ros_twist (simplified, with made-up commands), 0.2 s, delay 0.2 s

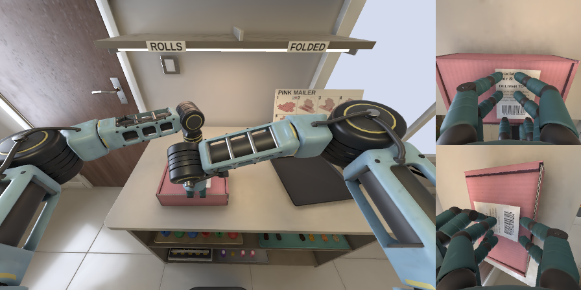R 423 65 111, 44 1 -90, -90 -2 -44, 36, tips 19 -26 131, 19 26 131, -19 26 131, -19 -26 131. L 500 79 95, 3 0 -100, 2 -100 0, 17, tips 19 17 131, 19 -17 131, -19 -17 131, -19 17 131. Base. Head 0 41. Camera 135 1 524, 75 0 -66, 0 -100 0

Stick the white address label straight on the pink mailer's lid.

right_twist: {linear: {x: -0.036, y: -0.051, z: 0.024}, angular: {x: 0.00, y: -0.09, z: 0.00}}
right_gripper: {position: 0.036}
right_thumb: {thumb_x: 0.000, thumb_y: 0.000, thumb_z: 0.000}
right_index: {index_x: 0.000, index_y: 0.000, index_z: 0.000}
right_middle: {middle_x: 0.000, middle_y: 0.000, middle_z: 0.000}
right_ring: {ring_x: 0.000, ring_y: 0.000, ring_z: 0.000}
left_twist: {linear: {x: 0.002, y: -0.005, z: 0.020}, angular: {x: 0.00, y: 0.00, z: 0.00}}
left_gripper: {position: 0.022}
left_thumb: {thumb_x: 0.000, thumb_y: 0.000, thumb_z: 0.000}
left_index: {index_x: 0.000, index_y: 0.000, index_z: 0.000}
left_middle: {middle_x: 0.000, middle_y: 0.000, middle_z: 0.000}
left_ring: {ring_x: 0.000, ring_y: 0.000, ring_z: 0.000}
cmd_vel: {linear: {x: 0.000, y: 0.000}, angular: {z: 0.00}}
head: {pan: 0.00, tilt: 0.00}
